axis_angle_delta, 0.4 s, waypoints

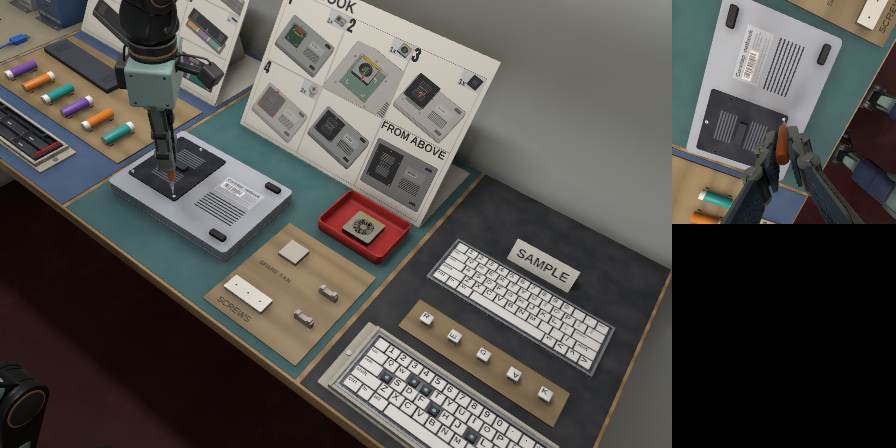R 461 -11 118, -1 1 -100, -78 -62 0, 11. Base. Camera 21 -596 739, 59 35 -73, 59 -80 9

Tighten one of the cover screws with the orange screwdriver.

position: -0.1 -0.2 -0.1; rotation: 0.01 0.00 1.00 54.9; gripper: 0.6
base: 0.0 0.0 0.0
